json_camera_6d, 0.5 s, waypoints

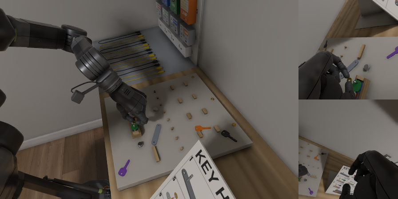R -178 -183 171, 11 71 70, 99 -9 -8, 11, tips 18 29 106, 17 65 108, 6 44 74, -10 40 66, -21 39 60. L -44 75 581, 12 70 70, -89 -23 39, 2, tips 17 -35 106, 19 -57 108, 7 -45 63, -10 -42 56, -22 -41 51. Base. Camera 533, -12 -70 -70
{"right": {"position": [-0.178, -0.183, 0.171], "rotation": [-0.007, -0.703, 0.711, 0.993, -0.086, -0.076], "gripper": 0.011, "thumb": [0.018, 0.029, 0.106], "index": [0.017, 0.065, 0.108], "middle": [0.006, 0.044, 0.074], "ring": [-0.010, 0.040, 0.066], "little": [-0.021, 0.039, 0.060]}, "left": {"position": [-0.044, 0.075, 0.581], "rotation": [-0.437, 0.672, -0.598, -0.892, -0.235, 0.387], "gripper": 0.002, "thumb": [0.017, -0.035, 0.106], "index": [0.019, -0.057, 0.108], "middle": [0.007, -0.045, 0.063], "ring": [-0.010, -0.042, 0.056], "little": [-0.022, -0.041, 0.051]}, "base": [0.000, 0.000, 0.000]}

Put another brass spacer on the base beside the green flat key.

{"right": {"position": [-0.178, -0.182, 0.170], "rotation": [-0.007, -0.704, 0.711, 0.993, -0.086, -0.076], "gripper": 0.011, "thumb": [0.018, 0.028, 0.106], "index": [0.017, 0.065, 0.108], "middle": [0.006, 0.044, 0.075], "ring": [-0.010, 0.041, 0.066], "little": [-0.020, 0.039, 0.060]}, "left": {"position": [-0.048, 0.082, 0.584], "rotation": [-0.439, 0.672, -0.597, -0.891, -0.237, 0.388], "gripper": 0.000, "thumb": [0.018, -0.041, 0.103], "index": [0.020, -0.052, 0.105], "middle": [0.007, -0.044, 0.063], "ring": [-0.011, -0.042, 0.057], "little": [-0.022, -0.041, 0.051]}, "base": [0.000, 0.000, 0.000]}
